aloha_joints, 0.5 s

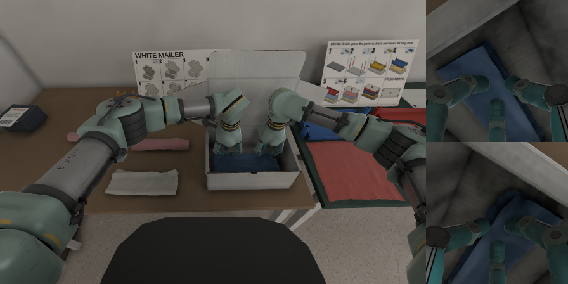R joints 70 36 -81 92 103 -103 -94, 536 -199 54, 5 0 -100, -100 -2 -5, 20, tips 0 -18 147, 16 9 146, -15 9 146. L joints 78 2 -94 72 -134 98 44, 532 -52 55, 6 1 -100, 100 3 6, 21, tips 0 18 147, 16 -9 147, -16 -9 146. Torso joints 394. Base. Head 0 50. Camera 105 -2 624, 64 0 -77, 0 -100 0
[1.354, 0.032, -1.638, 1.259, -2.339, 1.708, 0.761, 0.14, 0.000, 0.018, 0.147, 0.016, -0.009, 0.147, -0.016, -0.009, 0.146, 1.217, 0.632, -1.413, 1.605, 1.803, -1.801, -1.643, 0.14, 0.000, -0.018, 0.147, 0.016, 0.009, 0.146, -0.015, 0.009, 0.146, 0.394, 0.000, 0.000, 0.000, 0.001, 0.872]

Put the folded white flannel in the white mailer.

[1.452, 0.058, -1.616, 1.366, -2.292, 1.798, 0.784, 0.15, 0.000, 0.018, 0.147, 0.016, -0.009, 0.147, -0.016, -0.009, 0.147, 1.335, 0.673, -1.435, 1.706, 1.951, -1.888, -1.541, 0.14, 0.000, -0.018, 0.147, 0.016, 0.009, 0.146, -0.015, 0.009, 0.146, 0.394, 0.000, 0.000, 0.000, 0.001, 0.872]
